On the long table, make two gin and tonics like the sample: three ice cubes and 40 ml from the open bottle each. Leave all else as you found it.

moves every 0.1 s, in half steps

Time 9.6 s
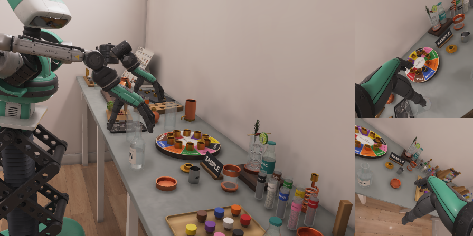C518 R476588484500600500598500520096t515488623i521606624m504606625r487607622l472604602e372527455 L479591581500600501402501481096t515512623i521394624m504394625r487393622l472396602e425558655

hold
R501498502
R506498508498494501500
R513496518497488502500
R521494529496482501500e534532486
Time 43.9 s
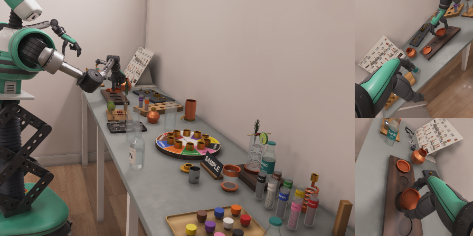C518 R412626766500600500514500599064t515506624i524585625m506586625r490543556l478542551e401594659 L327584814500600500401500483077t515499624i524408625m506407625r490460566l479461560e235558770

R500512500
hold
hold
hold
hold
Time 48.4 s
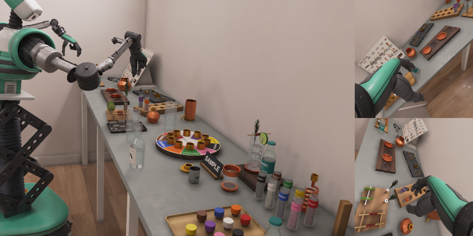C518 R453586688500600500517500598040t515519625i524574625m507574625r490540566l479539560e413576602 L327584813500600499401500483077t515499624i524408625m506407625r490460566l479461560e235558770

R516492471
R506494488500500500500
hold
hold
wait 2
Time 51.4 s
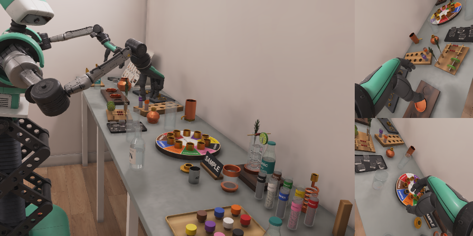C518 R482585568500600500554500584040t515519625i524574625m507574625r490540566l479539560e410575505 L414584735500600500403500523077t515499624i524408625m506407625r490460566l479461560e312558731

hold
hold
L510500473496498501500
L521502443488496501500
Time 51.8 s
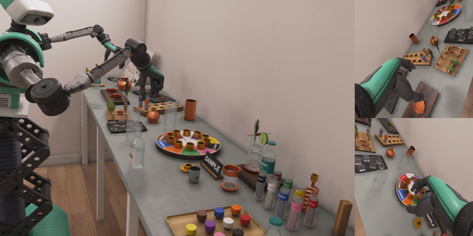C518 R482585568500600500554500584040t515519625i524574625m507574625r490540566l479539560e410575505 L415584731500600497402500522077t515499624i524408625m506407625r490460566l479461560e312559731

L532500421481494501500
L537498407478492501500
L539498399477492502500
L539498399477492502500
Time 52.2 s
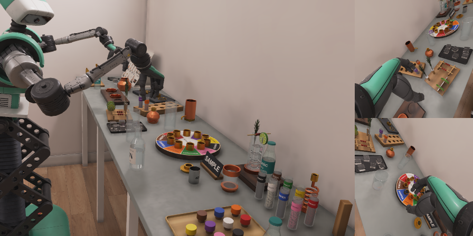C518 R482585568500600500554500584040t515519625i524574625m507574625r490540566l479539560e410575505 L424584710499598481401502516077t515499624i524408625m506407625r490460566l479461560e319561731

L539502399477492502500
L538508397476492500500e541508496
L539516399476492500500e540510494
L537520400476492500500e543516492
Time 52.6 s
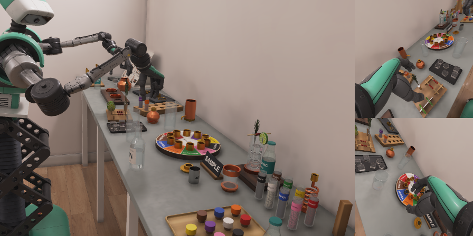C518 R482585568500600500554500584040t515519625i524574625m507574625r490540566l479539560e410575505 L432586690500594466401504510077t515499624i524407625m506407625r490460566l479461560e328563730

L536526401476492500500
L536530401477492502500
L537534403477492502500
L538536405476492500500
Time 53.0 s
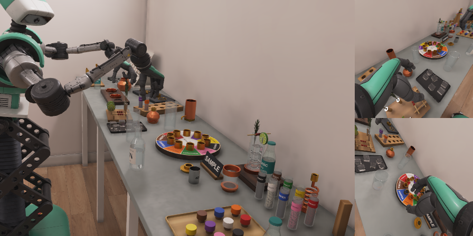C518 R482585568500600500554500584040t515519625i524574625m507574625r490540566l479539560e410575505 L441593665502585448400504503077t515499624i524407625m506407625r490460566l479461560e339569727

L538538405476492500500e547530477
L539540406474492501500e549530473
L537542407474492501500
L536544409476490500500
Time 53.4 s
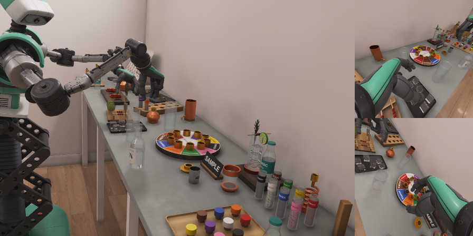C518 R482585568500600500554500584040t515519625i524574625m507574625r490540566l479539560e410575505 L450602644504574432400502497077t515499624i524407625m506407625r490460566l479461560e350576721

L536546409476490500500
L531550409477490502500
L526550418478492501500
L519546430481492501500
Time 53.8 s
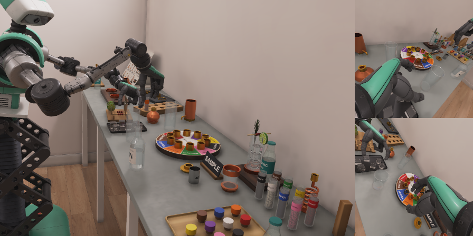C518 R482585568500600500554500584040t515519625i524574625m507574625r490540566l479539560e410575505 L456610627507562422400501491077t515499624i524407625m506407625r490460566l479461560e359587711

L512536448487494499500
L506526467494496499500
L501514484497498500500
hold
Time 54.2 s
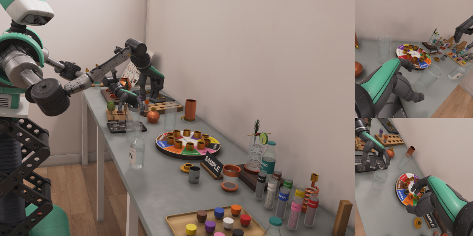C518 R482585568500600500554500584040t515519625i524574625m507574625r490540566l479539560e410575505 L458616618509557418401500488077t515499624i524407625m506407625r490460566l479461560e361593705

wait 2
L500500500
L500502497
L511508485e515496487
L522516469
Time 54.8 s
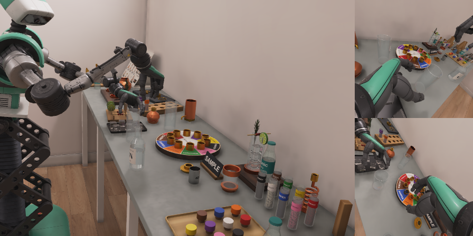C518 R482585568500600500554500584040t515519625i524574625m507574625r490540566l479539560e410575505 L459617617510557418401500488077t515499624i524407625m506407625r490460566l479461560e362593704

L520522456
L513530452503500500500
L508532453
L505530455
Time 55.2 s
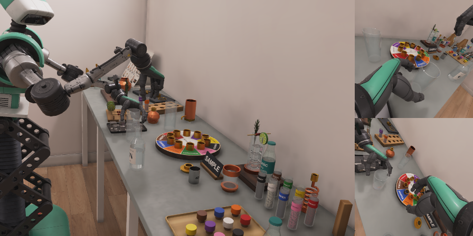C518 R482585568500600500554500584040t515519625i524574625m507574625r490540566l479539560e410575505 L462623607509558419401500489077t515499624i524407625m506407625r490460566l479461560e367596696

L503524463
L503518473t500497500i500504500m500503500
L501510484t500495500i500506500m500505500
Li500506500m500505500
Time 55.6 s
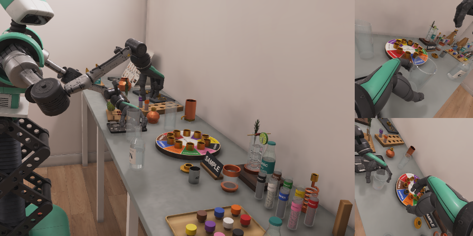C518 R482585568500600500554500584040t515519625i524574625m507574625r490540566l479539560e410575505 L463627601509558419401500488071t515497624i524411625m506410625r490460566l479461560e368599691

Lt500495500i500506500m500505500
Lt500495500i500506500m500505500
L500500500i500501500m500505500
Lt500496500m500505500
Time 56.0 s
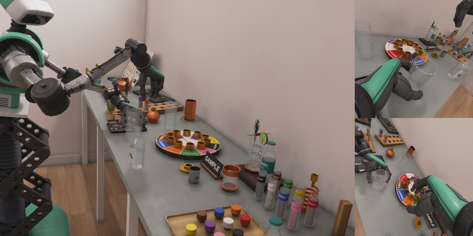C518 R482585568500600500554500584040t515519625i524574625m507574625r490540566l479539560e410575505 L463627601510558419401500488060t515491624i524416625m506416626r490460566l479461560e368599690

Lt500496500m501500500
Lt500496500m500499500
Lt500499500i500501500m500501500
Lt500489499i500507500m500507499r500500498l500500499
Lt501478496i499512499m500513497r500500497l501500497
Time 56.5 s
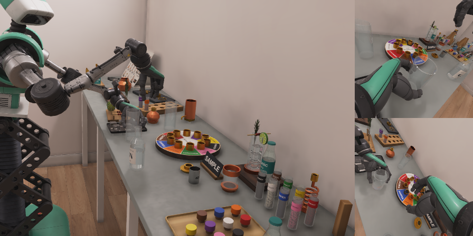C518 R482585568500600500554500584040t515519625i524574625m507574625r490540566l479539560e410575505 L463628601509558419401500488055t515487624i524418625m506417625r490460565l478461559e368599690

Lt502470494i499515499m500516497r500500497
L500496500m499515497r500500497l501499497
L500478500t502469493i499516498m499517496r500500497
L500460503r500500497l500500498
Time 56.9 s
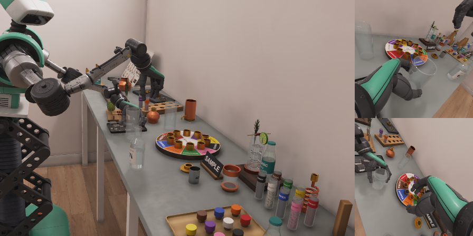C518 R482585568500600500554500584040t515519625i524574625m507574625r490540566l479539560e410575505 L463625601510558419401500488053t514486624i524419625m506418625r490460561l479460555e368599691

L507454520506498498500r500500497l500500498
L514458541514494495500
L525460566520492493500t504469493r500499497l500499498e506464533
R498502504 L532462583523492494500e507456537
